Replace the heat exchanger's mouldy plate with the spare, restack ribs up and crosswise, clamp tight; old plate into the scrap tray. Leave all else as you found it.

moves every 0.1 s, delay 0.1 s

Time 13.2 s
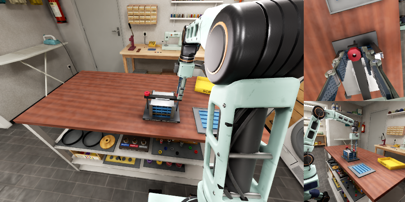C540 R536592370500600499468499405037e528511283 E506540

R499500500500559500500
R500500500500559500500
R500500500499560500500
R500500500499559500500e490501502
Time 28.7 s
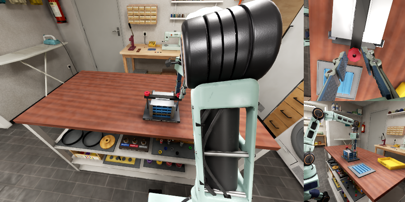C540 R536591370499600499479501598037e520512285 E506540

R500500499500556500500e487503502
R500500500500556500500
R499501500500556500500
R500501500499547500483
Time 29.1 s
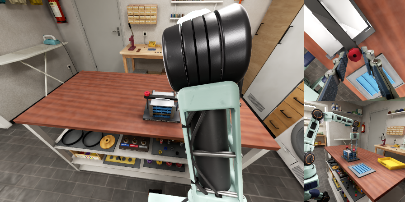C540 R536592370499600500568501574037e513514286 E506540

R500500500499525500500
R500500500500507500500
hold
hold
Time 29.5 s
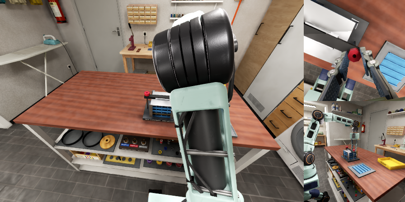C540 R536592370499600500583501556029e512515286 E506540

hold
R499500499500491500500
R499500499500470500500
R499500499500452500500
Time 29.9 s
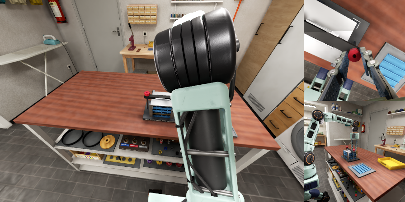C540 R536592370499600499576501565029e512515286 E506540

R500499499500445500500
R500499499501444500500
R500499500501443500500
R500499500501444500500
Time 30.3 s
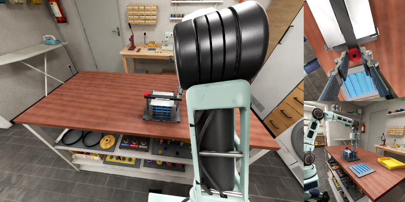C540 R536592370500600499495501600029e519513285 E506540

R500499500501445500500e507498498
R500499501501445500500
R500499501501445501500
R500499501501445501500
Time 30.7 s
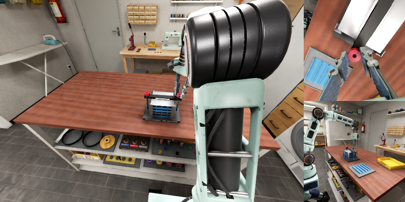C540 R536592370500600499422501563029e522512284 E506540

R500499501501445501500
R500499502501446501500
R500499502501446501500
R500499502501445501500
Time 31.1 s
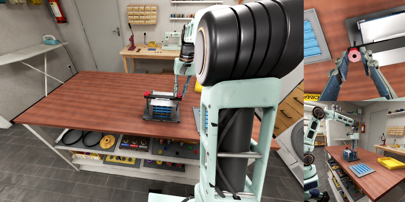C540 R536592370501600499400501496029e525511284 E506540

R500499502501445501500
R500499502500445501500
R499499502500445501500
R499499502500445501500
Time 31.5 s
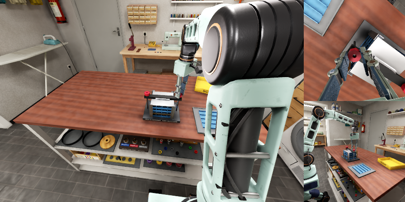C540 R536592370501600499435500424029e528511283 E506540

R499499501500445501500e503499500
R499499501500445501500
R499499501500445501500
R499499501500444501500
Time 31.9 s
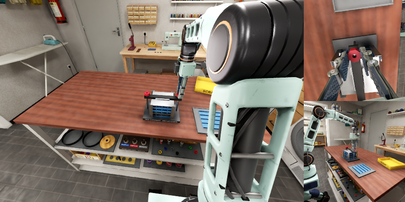C540 R536592370500600500512500401029e530511283 E506540

R499499501500444501500
R499498501500454501500
R499497500500475500500
hold
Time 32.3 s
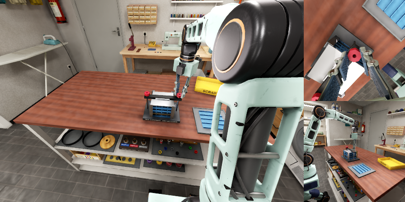C540 R536592370500600500575500434029e532510283 E506540

R500496500
hold
hold
R500500500500500500500
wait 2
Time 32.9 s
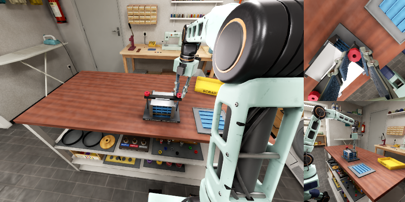C540 R536592370500600500577500436029e533510283 E506540

hold
R500500499500500500510
R500500499500500500508
hold
R500500500
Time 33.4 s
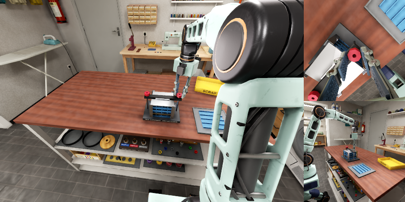C540 R536592370500600500577500436037e533510283 E506540

R500500500500506500500
R500499500500526500500
R500498501500546501500
R499498501500555501500
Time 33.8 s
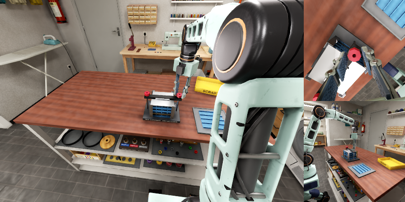C540 R536591370500600500565500424037e532510283 E506540

R500499500499557500500
R500500499499558500500
R500501500500557500500
R500500500500556500500
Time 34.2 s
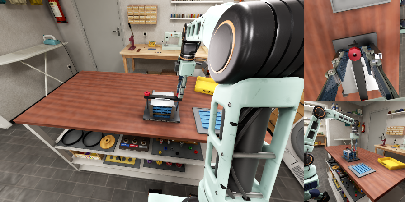C540 R536591370500600500476500403037e530511283 E506540

R500500500500557500500
R500501500499557500500e491501501
R500501500499556500500
R499500500500556500500
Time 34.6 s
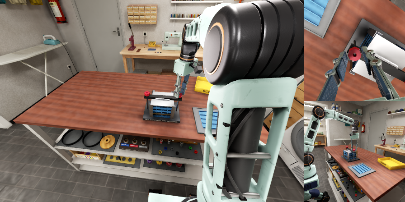C540 R536591370500600500416500446037e528511284 E506540

R500500499500556500500
R500500500500557500500
R500501500500557500500
R500501500500557500500
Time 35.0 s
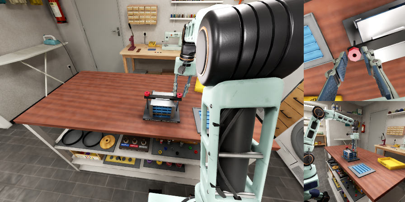C540 R536591370500600499404500528037e525511284 E506540

R500500500500556501500e490503502
R500500500500556501500
R500500499499556500500
R500500499499556500500
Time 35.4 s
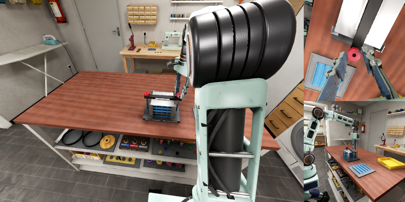C540 R536591370499600500459500591037e521512284 E506540

R500501500500556500500
R500501500500557500500
R500500500500551500483
R500500500499531500500
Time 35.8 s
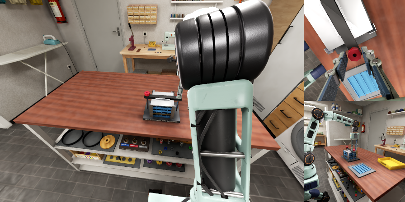C540 R536591370499600500541501591037e517513285 E506540

R500500500500510500500
hold
hold
hold
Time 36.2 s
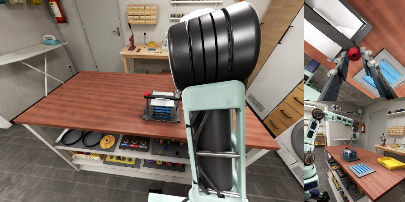C540 R536591370499600500565501576029e516513285 E506540

R500500500500494500500
R500500500500474500500
R500500500500453500500e506498499
R500500500500445500500
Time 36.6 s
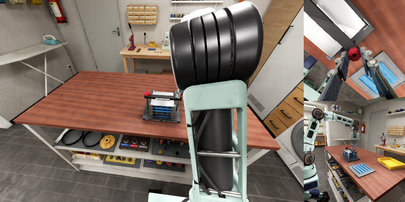C540 R536591370500600499551501586029e517513285 E506540

R500500500500444500500
R500500500501443500500
R500500500501443500500
R500500500501443500500
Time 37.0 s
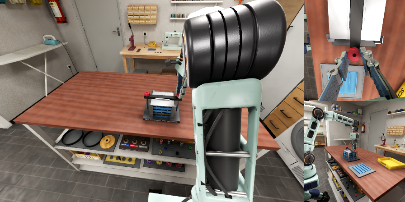C540 R536592370500600499459501591029e522512284 E506540

R500500500501444500500
R500500500501443500500
R500500500500443500500
R501500500500443500500
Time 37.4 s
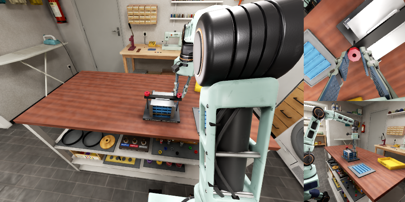C540 R536591370500600499408500539029e525511284 E506540

R501500500501444501500
R501500500501443500500e504499499
R501500500500443500500
R501500500500444500500
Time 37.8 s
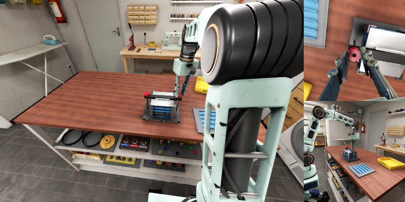C540 R536591370500600500416500446029e528511284 E506540

R501500501500443500500
R501500501501443500500
R501500501501444500500
R501500501501443500500
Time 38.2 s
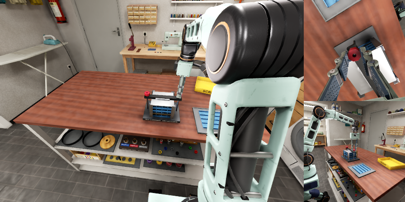C540 R536591370499600500485500401029e531511283 E506540

R501500501500443499500
R501499501501443499500
R501498501501449500500
R502498501501469500500
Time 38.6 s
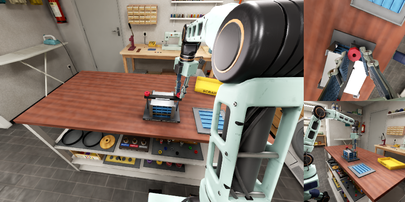C540 R536591370500600499557500418029e533510283 E506540

R501498501
hold
hold
R501498501500501500500
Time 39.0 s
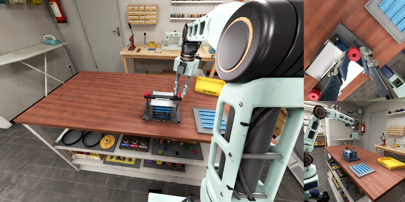C540 R536591370499600500577500436029e534510283 E506540

R502491499500503500500
R503485496500507500500
R507487485500518500500
R510494475500530500500
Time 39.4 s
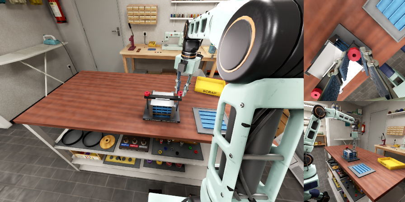C540 R537587369499600500574500433029e534510282 E506540

R514498466500540500500
R516500460499547500500
R517502459499549500500
R516506463499550500500
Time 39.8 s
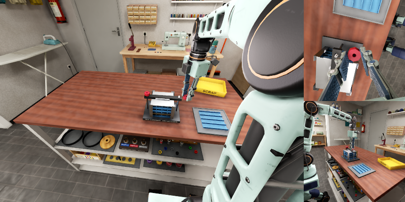C540 R544586353499600501517501401029e535505264 E506540

R512516472498550500500
R508528482498550500500
R504540492499550500500
R501547497500551500500
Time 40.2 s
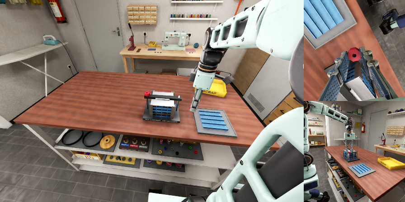C540 R548595342500600499445499417029e536504259 E506540

R500550500500551500500
R500548501500548500500
R500540500500539500500
R500529500500527500500
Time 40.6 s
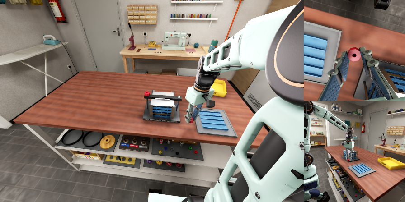C540 R549614342500600499405499468029e535505265 E506540

R500519500501515500500
R500512500
R500506499
hold
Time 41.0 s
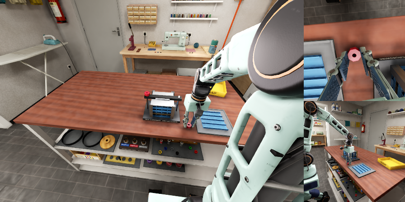C540 R548624342500600500400500494029e535506269 E506540

hold
R500500500500500500500
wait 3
R500500500500500500514
hold
hold
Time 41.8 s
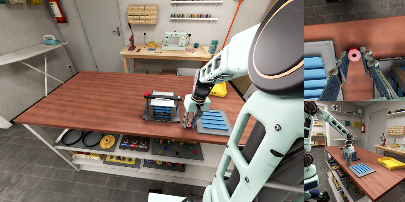C540 R548624342500600500400500494029e535506269 E506540

hold
R500496500
R500487500499502500500
R500475500499511500500
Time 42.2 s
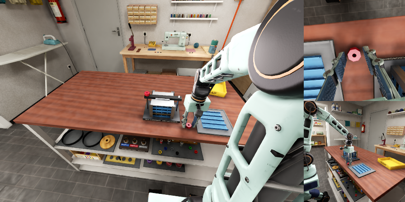C540 R548623342500600500400500494043e535506269 E506540

R500465500500528500500
R500458500500541500500
R499456500500547500500
R499457500499549500500
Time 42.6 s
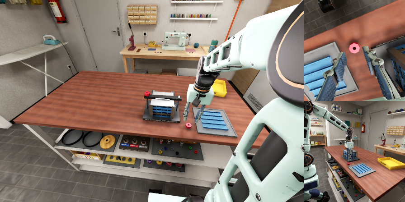C540 R549609342500600500405500531043e535504262 E506540

R499457500499550500500
R496460503500549500500
R487469508500545500500
R476480514499542501500
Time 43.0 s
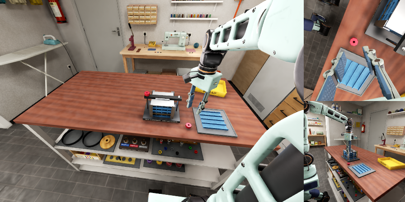C540 R548590343500600500451500587043e536504257 E506540

R465491520499540501500
R458498524500537500503
R455500526500536500500
R455500527500536500500
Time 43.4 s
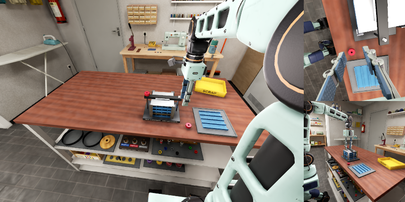C540 R534584350500600499509501600044e533505263 E506540

R455500526500536501500
R455500526501536501500
R455500526501536500500
R455501526500536500500
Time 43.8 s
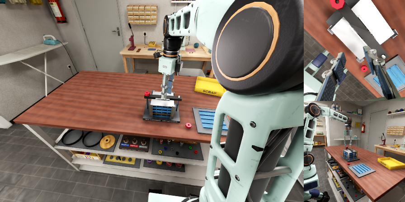C540 R514584362500600499559501581046e527508276 E506540

R457501525500535501500
R464501521500529501500e476514522
R474500515500521501500e472513514
R483501510501514500500e468512505
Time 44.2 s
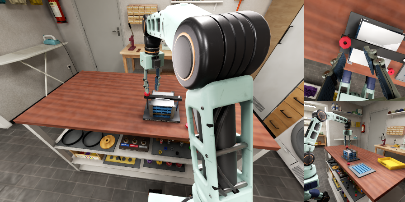C540 R494585373500600498592501539046e514516289 E506540

R491499506501508500500e475508500
R495499502
hold
R501500500
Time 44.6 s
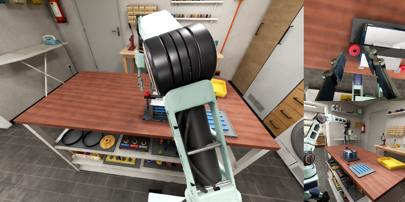C540 R491585375500600499596500529046e508518290 E506540

hold
R500508500500501500500
R499518500500502500500e495501498
R499521500e493502498
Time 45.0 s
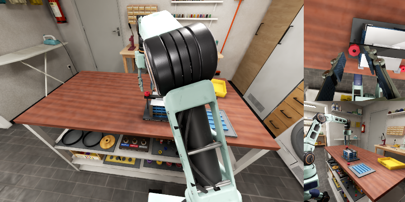C540 R491586375500600499596501529046e507518290 E506540

R500518500500501500473
R500511500
hold
hold
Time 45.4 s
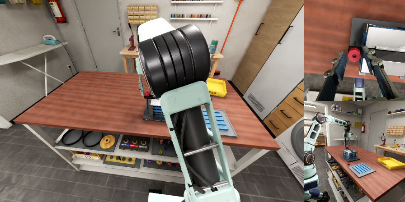C540 R491593375500600499596501527036e505519289 E506540

hold
hold
hold
R500502499
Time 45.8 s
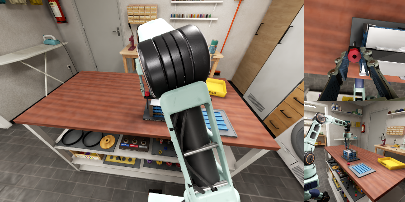C540 R491594375500600499596501527029e505519289 E506540

R500504499500499500500
R500505500500493500500
R500505500500486500500
R500505500500477500500
R500505499500471500500
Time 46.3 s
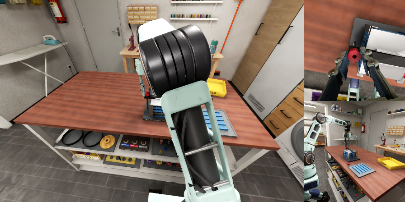C540 R490594376500600499592501540029e506519290 E506540

R500505500500478500500
hold
hold
R500503500501475500500
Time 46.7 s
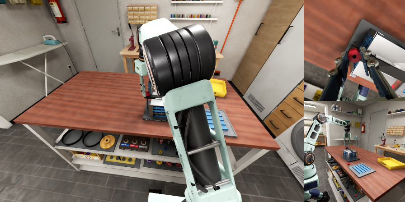C540 R490594376500600499580501560029e507518290 E506540

R500502500501451500500
R500501500501442500500
R500500500501441500500
R501500500501441500500
